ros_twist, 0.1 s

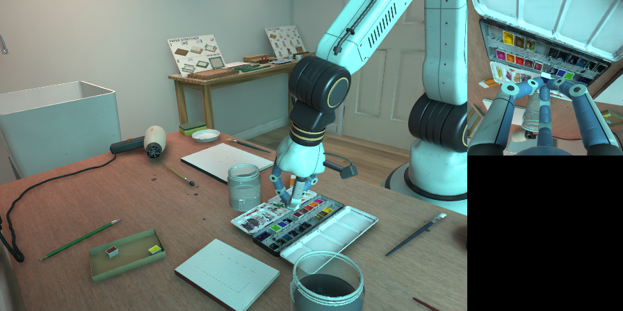R 342 -147 57, -2 -26 -97, 98 -22 4, 3, tips 0 -12 147, 8 7 146, -6 3 144. Base. Camera 784 232 409, -57 -72 -39, -76 65 -7

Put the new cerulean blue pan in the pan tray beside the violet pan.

twist: {linear: {x: -0.004, y: -0.001, z: -0.038}, angular: {x: 0.00, y: -0.40, z: -0.09}}
gripper: {position: 0.000}
thumb: {thumb_x: 0.000, thumb_y: 0.000, thumb_z: 0.000}
index: {index_x: 0.000, index_y: 0.000, index_z: 0.000}
middle: {middle_x: 0.000, middle_y: 0.000, middle_z: 0.000}
cmd_vel: {linear: {x: 0.000, y: 0.000}, angular: {z: 0.00}}
